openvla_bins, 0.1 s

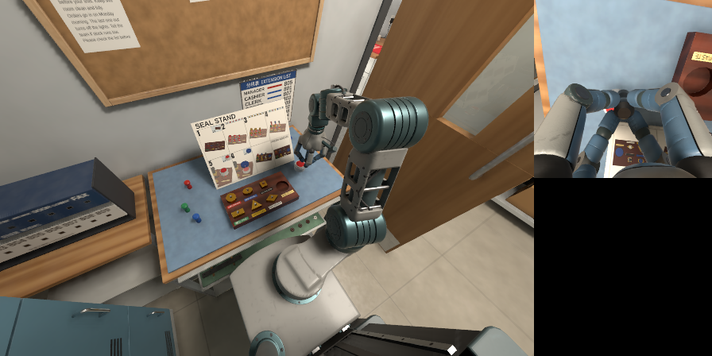R 180 -82 789, 0 61 79, -99 -13 11, 20, tips 0 -18 157, 20 0 157, 0 20 157, -19 0 157. Base. Head -26 52. Camera 694, 0 -61 -79

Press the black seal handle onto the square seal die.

111 134 123 128 128 128 8 128 128 128 128 128 128 128 128 128 128 128 128 128 128 128 128 128
